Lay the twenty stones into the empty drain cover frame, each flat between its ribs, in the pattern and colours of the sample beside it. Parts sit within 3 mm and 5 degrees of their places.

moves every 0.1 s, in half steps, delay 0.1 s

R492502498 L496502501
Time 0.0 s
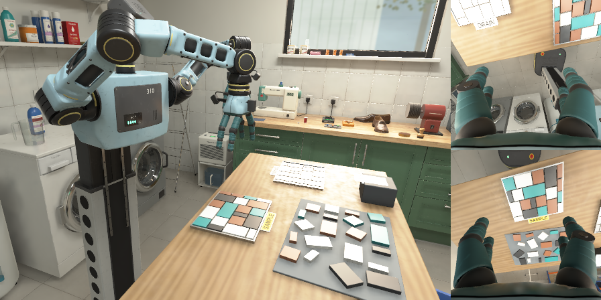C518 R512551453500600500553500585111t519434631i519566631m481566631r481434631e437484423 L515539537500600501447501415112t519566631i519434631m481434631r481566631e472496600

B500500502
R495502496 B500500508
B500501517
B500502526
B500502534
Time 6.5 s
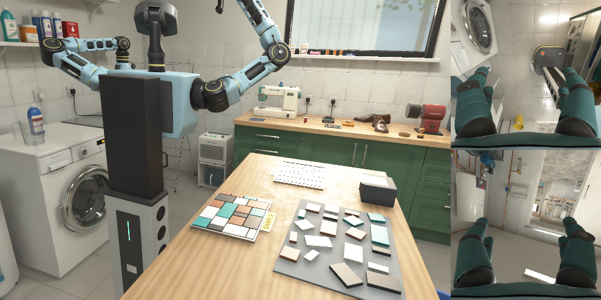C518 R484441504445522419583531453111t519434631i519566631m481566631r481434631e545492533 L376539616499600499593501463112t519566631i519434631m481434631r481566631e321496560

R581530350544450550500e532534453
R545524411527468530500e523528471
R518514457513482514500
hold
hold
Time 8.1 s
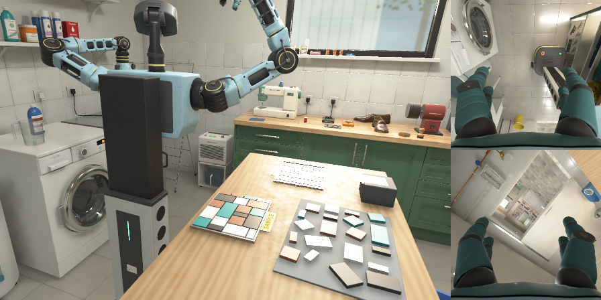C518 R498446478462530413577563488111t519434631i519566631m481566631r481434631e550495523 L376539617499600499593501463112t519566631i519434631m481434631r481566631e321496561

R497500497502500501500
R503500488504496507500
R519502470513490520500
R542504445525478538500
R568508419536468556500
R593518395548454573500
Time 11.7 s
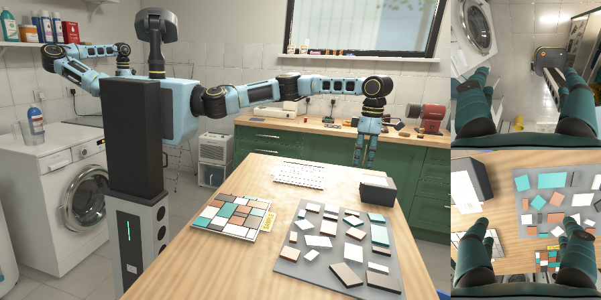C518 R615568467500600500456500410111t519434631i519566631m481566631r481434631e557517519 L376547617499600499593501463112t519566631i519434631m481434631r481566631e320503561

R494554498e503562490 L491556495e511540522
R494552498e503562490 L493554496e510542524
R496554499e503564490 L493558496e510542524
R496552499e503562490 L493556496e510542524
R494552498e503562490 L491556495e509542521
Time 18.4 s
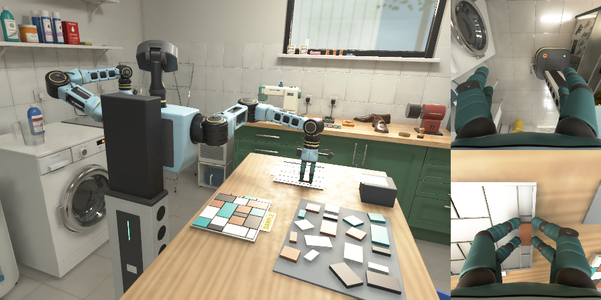C518 R590613523496599491466490407014t518485630i519516630m481516630r481484630e525550568 L376571617499600499593501463112t519566631i519434631m481434631r481566631e321529561

R497516497t500502500i500496499m500496499r500504499
R496510499t500499500i500501500m500501500r500499500
Rt500497500i500503500m500503500r500497500
Rt500496500i500504500m500504500r500496500
hold
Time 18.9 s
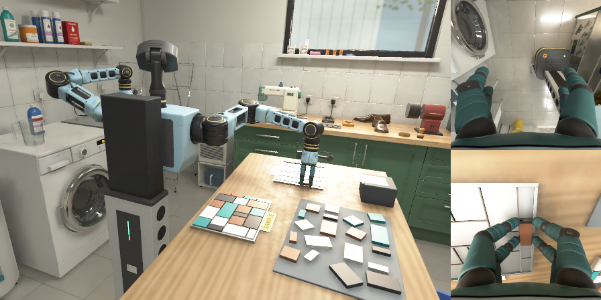C518 R590615523496599490466490407019t518483630i519518631m481518631r481482631e526551568 L376571617499600499593501463112t519566631i519434631m481434631r481566631e321529561

R497498497i500503500m500503500
Rt500498500r500498500
Rt500498500i500502500m500502500
hold
Rr500499500
Rt500499500
hold
R496492499
R496478499
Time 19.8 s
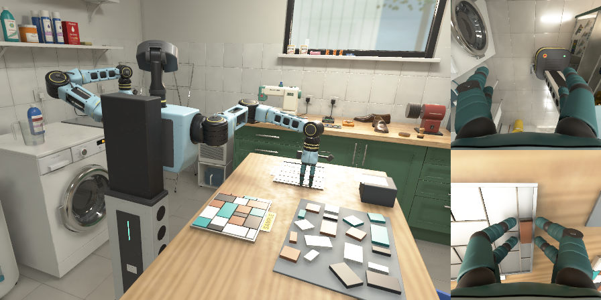C518 R590615523496599491466490407028t518478630i519522631m481522631r481478631e526551568 L376571617499600499593501463112t519566631i519434631m481434631r481566631e321529561

R497468489501508498500t500487500i500513500m500513500r500487500
R498468470501522496500
R499474442501536496500
R500480417501544496500t500495500
R502484397501548496500
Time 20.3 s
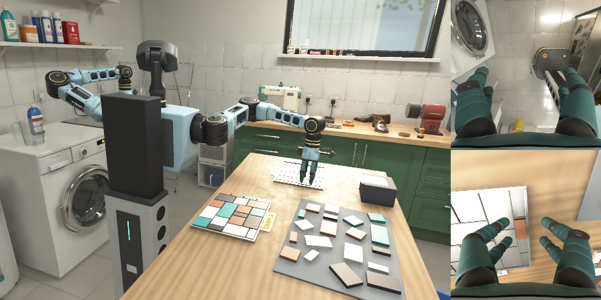C518 R590610521497600491459491409048t518467631i519532631m481532631r481468631e527548567 L376571617499600499593501463112t519566631i519434631m481434631r481566631e321529561

R500486386500548494500
R501488382500548494500
R502490380500548494500
R502494380501546496500
R500496380501546496500
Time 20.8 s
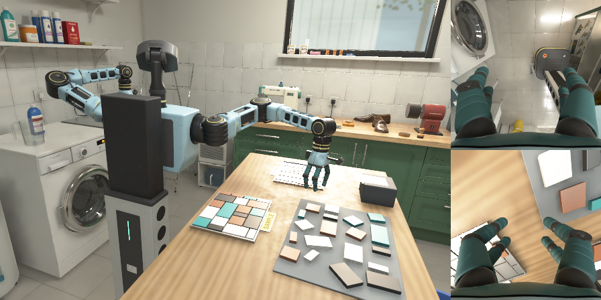C518 R591607497498600493428494431054t518464631i519535631m481535631r481465631e540547556 L376571617499600499593501463112t519566631i519434631m481434631r481566631e321529561

R500496380501546496500
R500498380499548496500
R500498380499548496500
R502500380501548496500
R502502380501546496500
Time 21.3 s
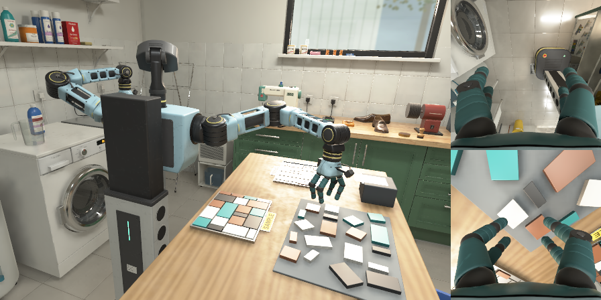C518 R592606471497600495409496460054t518464631i519535631m481535631r481465631e552547538 L376571617499600499593501463112t519566631i519434631m481434631r481566631e321529561

R502504378501546496500
R502504380501546496500
R502504380499548496500
R502506380499548496500
R502508380502548494500
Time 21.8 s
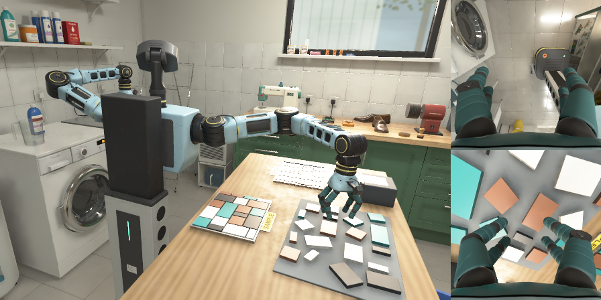C518 R593606449497600498401497489054t518464631i519535631m481535631r481465631e559549515 L376571617499600499593501463112t519566631i519434631m481434631r481566631e321529561

R501510384502548494500
R501512392502546494500
R500514409501544496500
R501516430501540496500
R498514454501530498500
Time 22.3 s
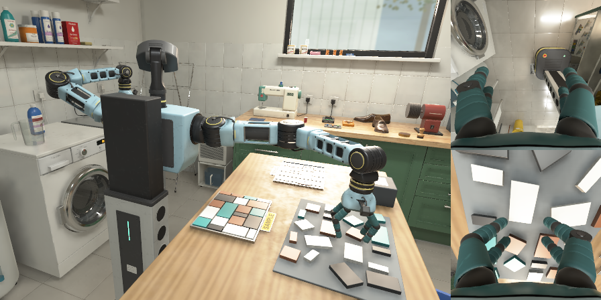C518 R594608422499600500404499527054t518464631i519535631m481535631r481465631e557556489 L376571617499600499593501463112t519566631i519434631m481434631r481566631e321529561

R498512477499518498500
hold
hold
hold
hold
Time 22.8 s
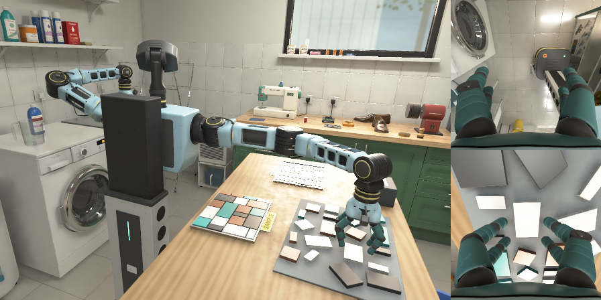C518 R595611416500600500409500541054t518464631i519535631m481535631r481465631e554558482 L376571617499600499593501463112t519566631i519434631m481434631r481566631e321529562

hold
R493516502
R493530504
R493536502
R494530500t500505500i500495500m500495500r500505500
R494520500
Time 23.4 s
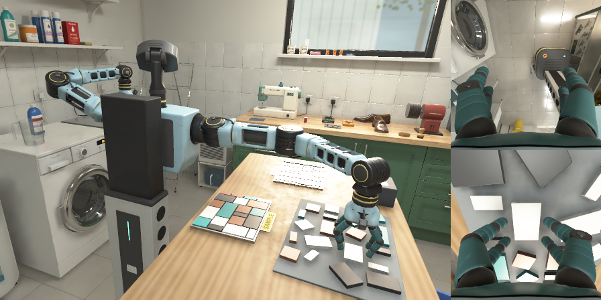C518 R594614417500600500409500541054t518464631i519535631m481535631r481465631e554558483 L376571617499600499593501463112t519566631i519434631m481434631r481566631e321529561

R494512500i500495500m500495500
Rt500505500i500495500m500495500r500505500
Rt500501500i500499500m500499500r500501500
R498506499t500505500i500491499m500491499r500509499
Rt500511498i500482496m500482496r500518496
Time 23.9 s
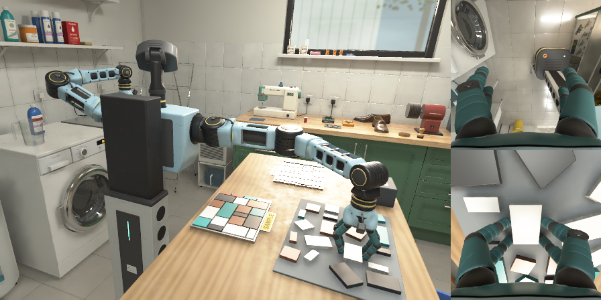C518 R594616417500600499409500540044t518470631i519530631m481531631r481470631e554558483 L376571617499600499593501463112t519566631i519434631m481434631r481566631e321529562

Rt500516496i500474492m500474492r500526492
R496506499
R496498499r500523493
R496482499
R497468510
R500462531r500523493
